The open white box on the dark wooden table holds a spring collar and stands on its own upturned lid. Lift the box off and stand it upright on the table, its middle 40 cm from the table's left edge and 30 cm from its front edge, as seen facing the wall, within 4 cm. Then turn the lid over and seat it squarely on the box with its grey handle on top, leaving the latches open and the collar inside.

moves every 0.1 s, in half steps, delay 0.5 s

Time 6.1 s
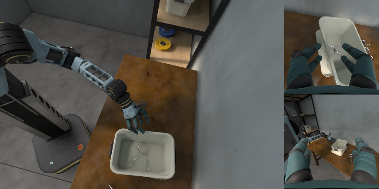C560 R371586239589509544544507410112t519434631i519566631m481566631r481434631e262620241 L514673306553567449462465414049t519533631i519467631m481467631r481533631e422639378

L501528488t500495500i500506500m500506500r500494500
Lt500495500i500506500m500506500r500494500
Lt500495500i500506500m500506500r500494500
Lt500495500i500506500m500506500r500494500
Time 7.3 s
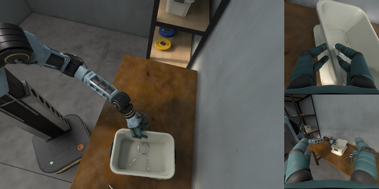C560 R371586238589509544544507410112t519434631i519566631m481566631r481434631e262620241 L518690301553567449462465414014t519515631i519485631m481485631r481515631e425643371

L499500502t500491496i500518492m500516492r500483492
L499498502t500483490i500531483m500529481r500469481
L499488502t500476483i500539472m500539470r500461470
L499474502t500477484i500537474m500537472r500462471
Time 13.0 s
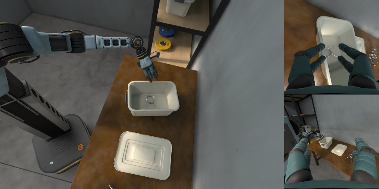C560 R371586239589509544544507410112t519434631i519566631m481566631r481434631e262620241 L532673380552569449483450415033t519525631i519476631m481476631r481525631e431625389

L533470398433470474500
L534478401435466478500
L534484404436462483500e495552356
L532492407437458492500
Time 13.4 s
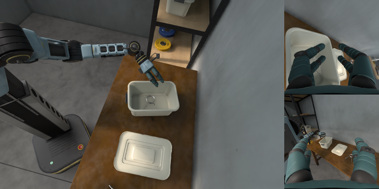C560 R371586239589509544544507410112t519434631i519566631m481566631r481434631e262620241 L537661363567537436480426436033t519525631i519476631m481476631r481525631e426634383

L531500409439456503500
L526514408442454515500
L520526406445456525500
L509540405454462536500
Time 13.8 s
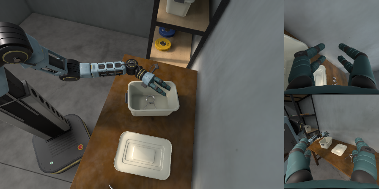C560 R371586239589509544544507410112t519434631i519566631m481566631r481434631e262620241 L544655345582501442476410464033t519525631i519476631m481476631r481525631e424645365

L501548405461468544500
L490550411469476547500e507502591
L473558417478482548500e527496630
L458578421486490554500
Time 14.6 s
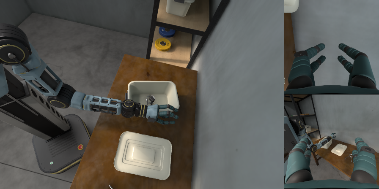C560 R370586238589509544544507410112t519434631i519566631m481566631r481434631e262620241 L551662314599505487507402516033t519525631i519476631m481476631r481525631e421651333

L384580435512516570500e504500498
L376574446514518569500e500502493
L370568459518522567500e496502495
L364562470521524564500e495502494
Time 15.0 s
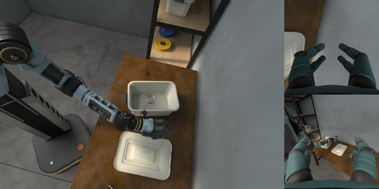C560 R371586238589509544544507410112t519434631i519566631m481566631r481434631e262620242 L541678299592538489540411522033t519525631i519476631m481475631r481525631e426649347

L360556486525524562500e491502496
L359548498526524560500e488504496
L375536509523522553500
L397524513519518543500
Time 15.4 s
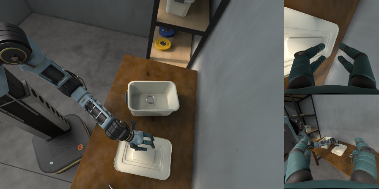C560 R371586239589509544544507410112t519434631i519566631m481566631r481434631e262620241 L521694288568572486574433512033t519525631i519476631m481475631r481525631e427649347

L429516513515512530500
L455508512510508520500
L477504508
hold
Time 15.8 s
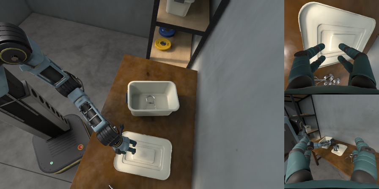C560 R371586238589509544544507410112t519434631i519566631m481566631r481434631e262620241 L496704285536593491593463493033t519525631i519476631m481475631r481525631e425650347

L498500503500502503500
hold
hold
hold
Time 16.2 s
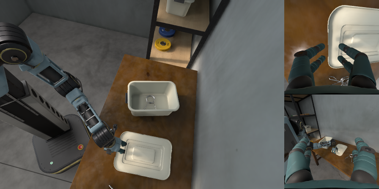C560 R371586238589509544544507410112t519434631i519566631m481566631r481434631e262620241 L483707286519598497597481483033t519525631i519476631m481475631r481525631e424650347

hold
hold
hold
L500500503
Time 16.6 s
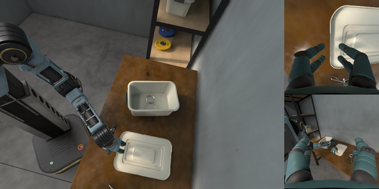C560 R371586238589509544544507410112t519434631i519566631m481566631r481434631e262620241 L482707287517599497597483482033t519525631i519476631m481475631r481525631e424650347

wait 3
L499516502t500499500i500501500m500501500r500498500
L498532503t500493498i500511498m500512497r500488497
L498540503t500497500i500503500m500503500r500497500
L498538503t500492498i500512497m500513496r500487496
L498528503t500502501i500499501m500498501r500501501
L495516504t500501501i500497501m500497501r500503501
L487508505
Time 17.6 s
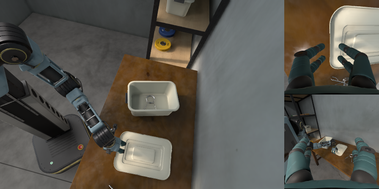C560 R371586238589509544544507410112t519434631i519566631m481566631r481434631e262620241 L482708287517599497597483482033t519525631i519476631m481476631r481524631e424650347

L475502507
L459502513e467504516
L441502517r500501500
L421502525r500501500
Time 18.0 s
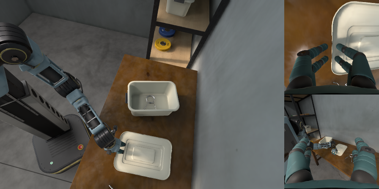C560 R371586238589509544544507410112t519434631i519566631m481566631r481434631e262620241 L482714287517599497597483482018t519518630i519484629m481485629r481515629e424650347

L407500530
L397502534502502501500
L394502535r500499500e428488552
L391502535500504500500t499499500e427482551
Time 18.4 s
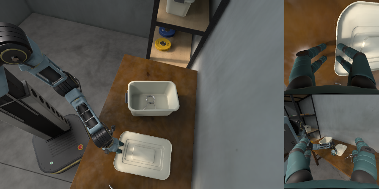C560 R371586238589509544544507410112t519434631i519566631m481566631r481434631e262620241 L479715288517598497597482482026t519521631i519479631m481479631r481521631e421651349

L393502536e426478553
L397504534498504489500
L402506533495502477500t500498499
L413510529491502464500
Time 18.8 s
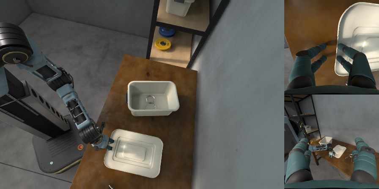C560 R370586238589509544544507410112t519434631i519566631m481566631r481434631e262620241 L464715292518598497597482482027t519522631i519479631m481479631r481522631e411650356

L425510525490502459500
L437510519490502456500
L446510518490500456500
L451510514488500455500t500500501
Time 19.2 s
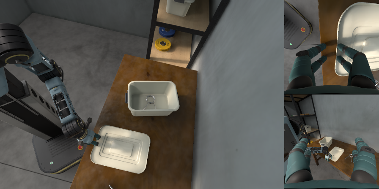C560 R370586238589509544544507410112t519434631i519566631m481566631r481434631e262620241 L446715298520598496596480480026t518522631i519479631m481479631r481522631e398647365

L456510513488502455500
L467508508488502455500t501501501r500498500
L482506504488502455500
L497502500488502455500
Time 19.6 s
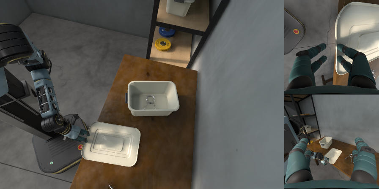C560 R370586238589509544544507410112t519434631i519566631m481566631r481434631e262620241 L433717302542590492588457481025t518520630i519479631m481479631r481522631e385639373

L507498497488502455500
L512496497488500455500
L517496497489500453500r500501499
L517498497489500453500r500501499
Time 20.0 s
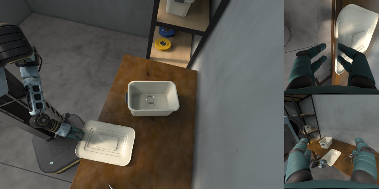C560 R370586238589509544544507410112t519434631i519566631m481566631r481434631e262620241 L426718304565575487573434484026t518521631i519479631m481479631r481522631e377635374

L517502497490500456500r500501500
L514504498491500461500
L511504498492500467500
hold
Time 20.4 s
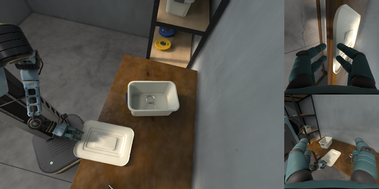C560 R370586238589509544544507410112t519434631i519566631m481566631r481434631e262620241 L427718304582554482553416488026t519521632i519479631m481479631r481520631e379638371

L504500501497500490500
L502500501
hold
hold
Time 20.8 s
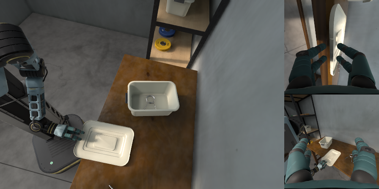C560 R370586238589509544544507410112t519434631i519566631m481566631r481434631e262620241 L429717303594529480528404494026t519521632i519479631m481479631r481521631e384644364

L506500499500498500500t499494499i500504500m500504500r500495500
L510500497500496500500
L511500495500494500500t500494499i500504500m500504500r500495500
L511500495500494500500t500495500i500504500m500504500r500495500
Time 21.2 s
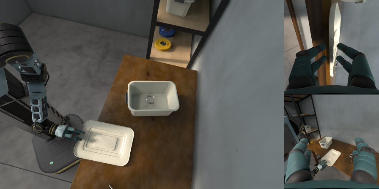C560 R370586238589509544544507410112t519434631i519566631m481566631r481434631e262620241 L430717303596520479519402496026t519521632i519479631m481479631r481521631e386646360

Lt500496500i500504500m500504500r500495500
Lt500496500i500504500m500504500r500495500
L502500501t500496500i500504500m500504500r500495500
Lt500496500i500504500m500504500r500495500
Lt500496500i500504500m500504500r500495500
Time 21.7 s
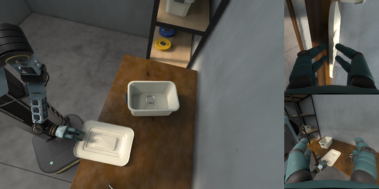C560 R370586238589509544544507410112t519434631i519566631m481566631r481434631e262620241 L431717302596520481519402496017t518516631i519482631m481482631r481517631e386646359

Lt500496500i500504500m500504500r500495500
Lt500496500i500504500m500504500r500495500
Li500502500m500502500
L504492501500500497500t500492495i500514493m500514493r500486492
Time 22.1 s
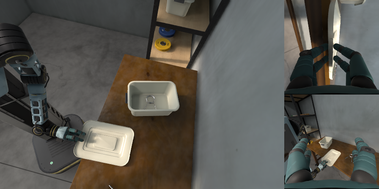C560 R370586238589509544544507410112t519434631i519566631m481566631r481434631e262620241 L432717302597519483519402496008t519511631i519486631m481487631r481512631e386646358

L507482500499500494500t500483489i500528483m500528483r500473482
L513466499498500489500t500477483i500537472m500537472r500465471
L518452498497500483500t500478486i500535474m500535474r500466474
L523442499495500479500r500467474
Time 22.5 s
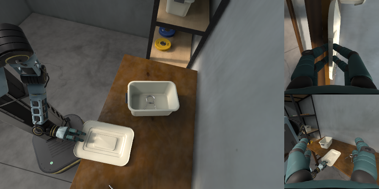C560 R370586238589509544544507410112t519434631i519566631m481566631r481434631e262620241 L432717302597520483519402496001t519507631i519490631m481490631r481507631e386646358

L524440497495500477500t500479487
L521444498495500479500i500534475
L518450498497500480500
L512468501
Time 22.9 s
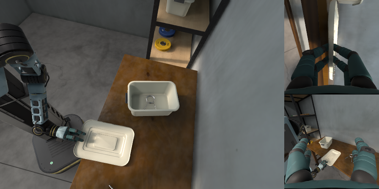C560 R370586238589509544544507410112t519434631i519566631m481566631r481434631e262620241 L433715302597517483516401497000t519504629i519492630m481492630r481504630e386646359

L506484502
L502494501
hold
hold
